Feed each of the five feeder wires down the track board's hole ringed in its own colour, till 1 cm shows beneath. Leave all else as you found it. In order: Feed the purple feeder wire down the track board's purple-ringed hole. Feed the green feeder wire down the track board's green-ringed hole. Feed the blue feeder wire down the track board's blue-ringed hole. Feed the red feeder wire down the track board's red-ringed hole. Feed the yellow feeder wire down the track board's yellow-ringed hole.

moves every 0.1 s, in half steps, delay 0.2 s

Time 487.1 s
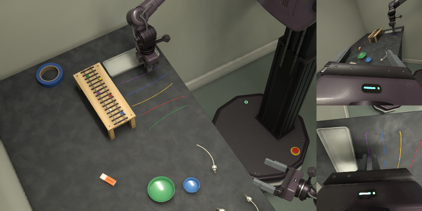C558 R479927562500600500549500413013e524842620 L573881423413507549547541578110e664817448

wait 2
R513508514500496500500
R524520522500494500500
R520526519498494501500 L502498504
R511524513
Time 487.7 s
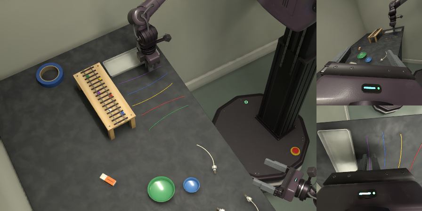C558 R481928563500600501551501414013e524842621 L573881423413507549547541578110e664817448

R505520506500498500500
R501514502
R500508500
R501506502
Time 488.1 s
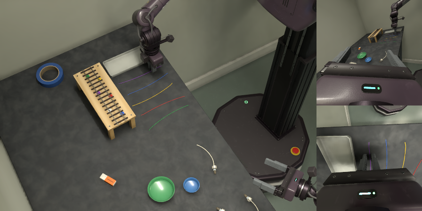C558 R483933565500600500553500415013e526843624 L573881423413507549547541578110e664817448

R502506504
R502506504
hold
hold
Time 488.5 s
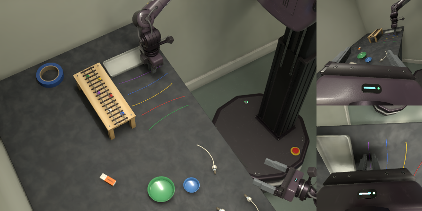C558 R483934565500600500553500415013e526843623 L573881423413507549547541578110e664817448

R502506504500500500487
hold
hold
hold
hold
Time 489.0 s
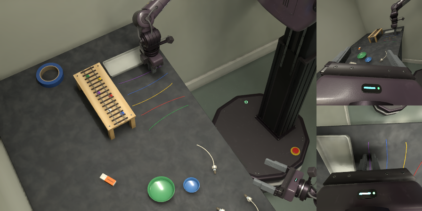C558 R483934565500600500553500415008e526843623 L573881423413507549547541578110e664817448

hold
hold
hold
R500494504499500503500
R499478503496500506500
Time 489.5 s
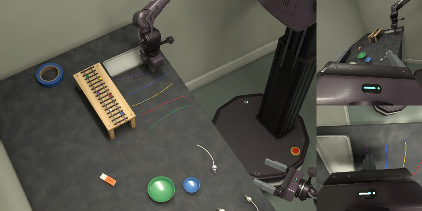C558 R483934565500600500553500415000e526843623 L573881423413507549547541578110e664817448

R497452493492502511500
R496432487488502517500
R491422476484502523500
R488420466482502527500e504480540
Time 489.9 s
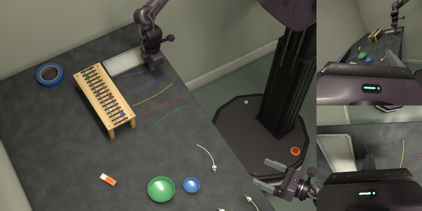C558 R482929564496600497553500415000e527842627 L572881423413507549547541578110e664817448

R481424456481502529500e500480533
R472432451481502529500
R462440449480502527500
R454446447480502527500
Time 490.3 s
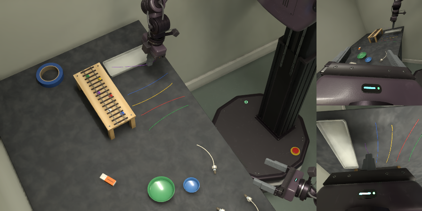C558 R479912557476596485551499414000e529838637 L573881423413507549547541578110e664817448

R445452442481502529500
R435456438481502529500
R428464439483500528500
R422470440482500527500
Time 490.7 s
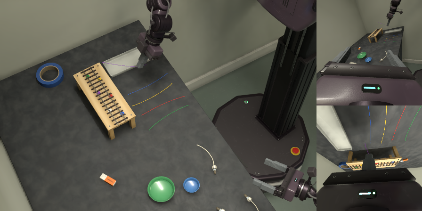C558 R469900544456585472550498413000e528836638 L573881423413507549547541578110e664817448

R419478441484502526500
R419484446484502523500e476506450
R434488459487500519500
R451492472491500513500
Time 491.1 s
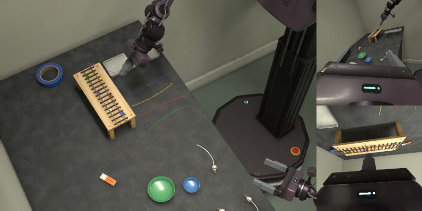C558 R452894530440571463550497413000e524838631 L573881423413507549547541578110e664817448

R476498487495500507500
hold
hold
hold
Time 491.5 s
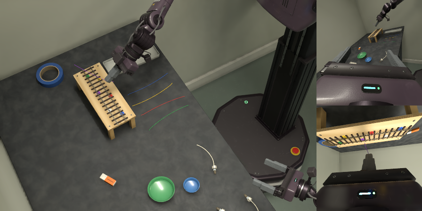C558 R441892523433562459550496413000e521838624 L573881423413507549547541578110e664817448

R482504504492502506500
R461508503485504514500
R453514498480506518500
R451518495478506519500
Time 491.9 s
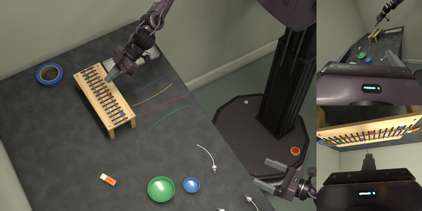C558 R440892523432559457549495413000e521839623 L573881423413507549547541578110e664817448

R463518493482504518500
R477512493486504513500
R490506498
hold
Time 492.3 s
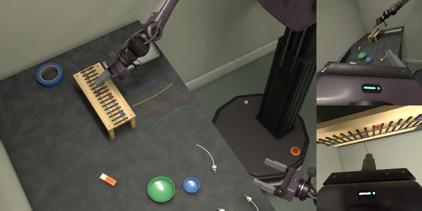C558 R429896522423543453547489413000e522842617 L573881423413507549547541578110e664817448

R502498504501500502500
hold
hold
R500508500492500511500
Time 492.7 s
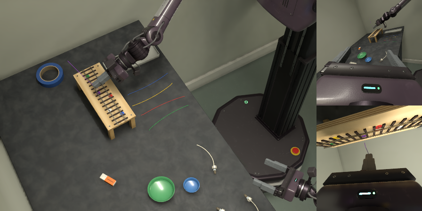C558 R428897521421539453547488412000e523843614 L573881423413507549547541578110e664817448

R500514500484500523500
R504514503485500525500
R505508506487500519500
R504506505492500511500
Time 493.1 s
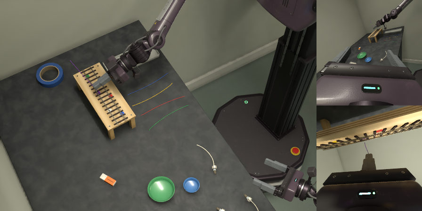C558 R428899521418530451548487413000e525845611 L573881423413507549547541578110e664817448

R502506504
R499504503
R500504504
R502502504
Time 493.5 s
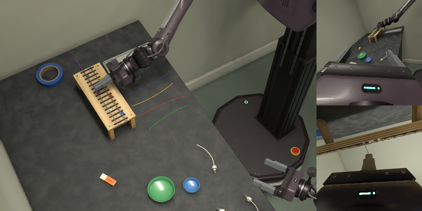C558 R429901521416519449549486414000e527847607 L573881423413507549547541578110e664817448

R504502503
R502502504
hold
hold
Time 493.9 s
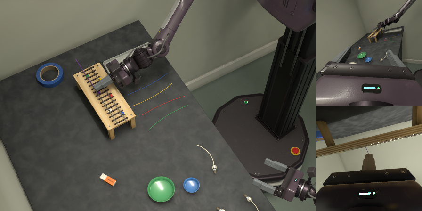C558 R429902521416519449549486414000e528848606 L573881423413507549547541578110e664817448

R501498502
R503498501501500502500
R505502502503500510500
R508506503501498515500
R507508505494500512500
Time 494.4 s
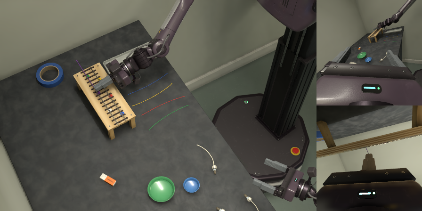C558 R429902521416519449549487414000e528848606 L573881423413507549547541578110e664817448

R503508510484502503500
R499510512477504493500
R499512512477502489500
R500510509484502490500
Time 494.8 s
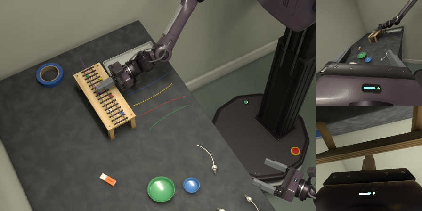C558 R430904522415510449550486414000e530849600 L573881423413507549547541578110e664817448

R501508506490502494500
hold
hold
hold
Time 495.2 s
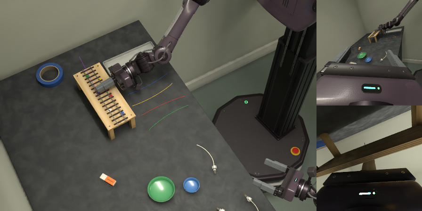C558 R429907523415510449547472416000e531850598 L573881423413507549547541578110e664817448

hold
hold
R500498504
R500496504
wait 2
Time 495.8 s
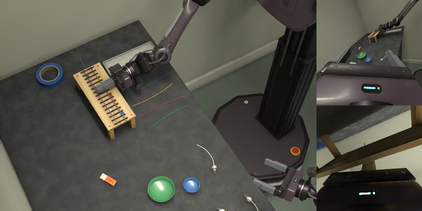C558 R429907523415510449547472416000e531850597 L573881423413507549547541578110e664817448

hold
R502498504500500500514
hold
hold
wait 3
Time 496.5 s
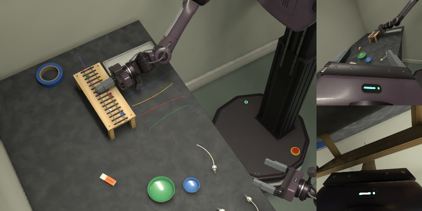C558 R429907523415510449547472416006e531850598 L573881423413507549547541578110e664817448

R511498508501500497500
R529498519504498494500e501502548
R553498528508498489500e506498581
R578500529512498483500e511494597
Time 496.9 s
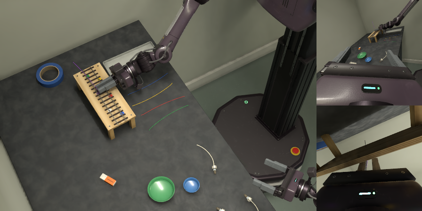C558 R431907524415511449547472416014e532851600 L573881423413507549547541578110e664817448

R597504522517496476500
R611506509523496469500
R615510494527496463500
R611516482530494461500
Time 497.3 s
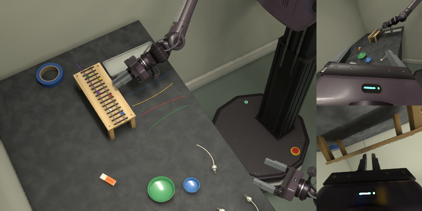C558 R449907529419530450544475414014e534849621 L573881423413507549547541578110e664817448

R602518473530494461500e500498504
R595520467529494459500e501508484
R588524466529496459500e509518464
R582526467529496459500e520528448
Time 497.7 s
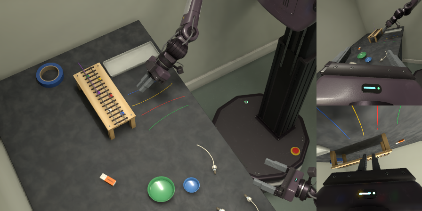C558 R473911524435562457541481411014e536847629 L573881423413507549547541578110e664817448

R576526468529494459500
R569528473529494459500
R563530479529496459500
R556534487529496459500
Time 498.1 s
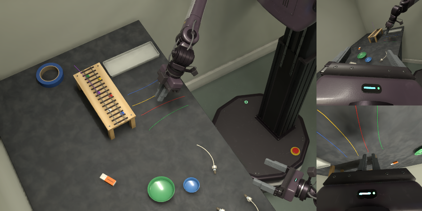C558 R491917517459587472540489409014e540852619 L573881423413507549547541578110e664817448

R548532494527496460500
R540528501524496466500
R529524504518496473500
R517518507513498481500
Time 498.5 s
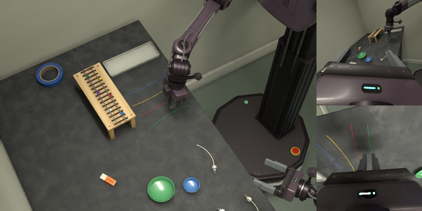C558 R502924514488599491540497409014e551858599 L573881423413507549547541578110e664817448

R510508506508498489500
hold
hold
hold
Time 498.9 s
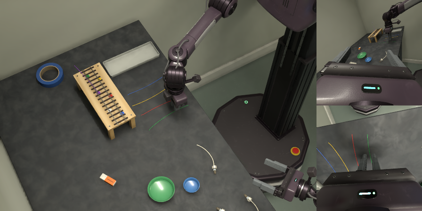C558 R506928515500600500542500409014e553858589 L573881423413507549547541578110e664817448

hold
R511510508500498500500
R522520514500494500500
R519524513500494500500
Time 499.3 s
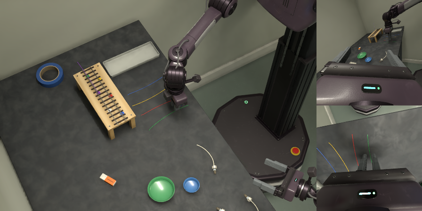C558 R506928515500600500542500409014e553858589 L573881423413507549547541578110e664817448

R511522508500496500500
R504516505
R501510502
R501508502
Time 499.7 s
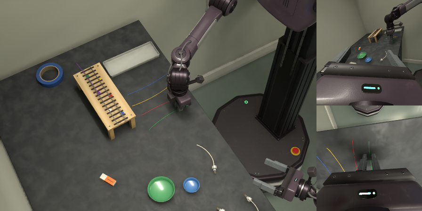C558 R510933517500600500546501411014e554858591 L573881423413507549547541578110e664817448

R501504502
hold
R499502503500498500486
hold
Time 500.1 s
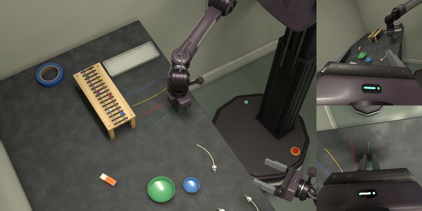C558 R510934516500600500546500411014e553858591 L573881423413507549547541578110e664817448

hold
hold
hold
R498502505500502500500
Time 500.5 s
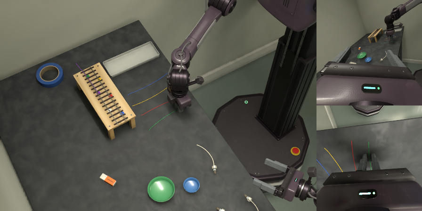C558 R510934516500600500547500412013e553858591 L573881423413507549547541578110e664817448

hold
hold
hold
R499502507500500500500
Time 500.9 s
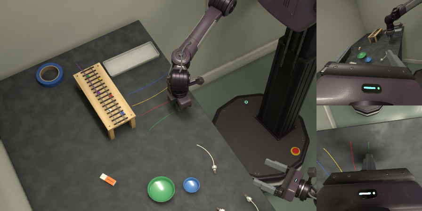C558 R510934516500600500546500411000e553858591 L573881423413507549547541578110e664817448

hold
hold
R497488508499500503500
R494472510497500508500
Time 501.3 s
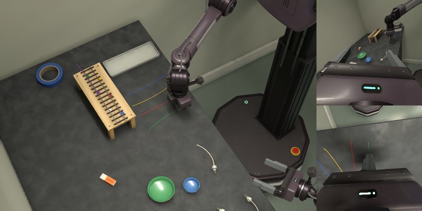C558 R510934516500600500546500411000e553858591 L573881423413507549547541578110e664817448

R483454519494498514500
R471442532489498519500
R455438546486498522500
R443438556487496524500
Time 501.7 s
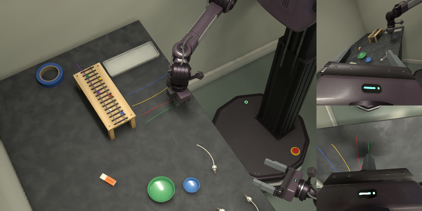C558 R506927519492600496547500412000e554859596 L573881423413507549547541578110e664817448

R434442561488496526500
R428446559486498527500
R424450559486498527500e472478576
R421452558488496526500e468472573
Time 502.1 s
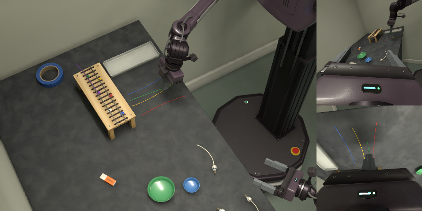C558 R494914531474596486549501413000e554858612 L573881423413507549547541578110e664817448

R418456555488496526500e469466568
R413458551486498527500
R409462546484498527500
R404466540484496527500
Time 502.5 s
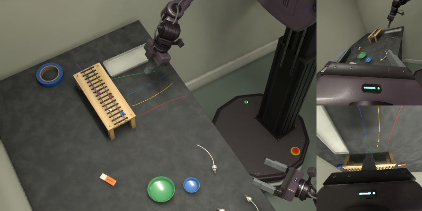C558 R476904543456587476551502414000e549852629 L573881423413507549547541578110e664817448

R399470531484496527500
R397472521485498529500
R396478510485498529500
R395486499485496529500
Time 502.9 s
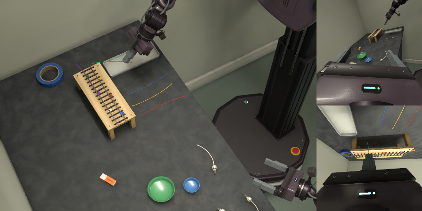C558 R454897550440572466552503415000e543845639 L573881423413507549547541578110e664817448

R396494486483496530500
R401502474484498527500
R418508468487498524500
R436512469490498520500
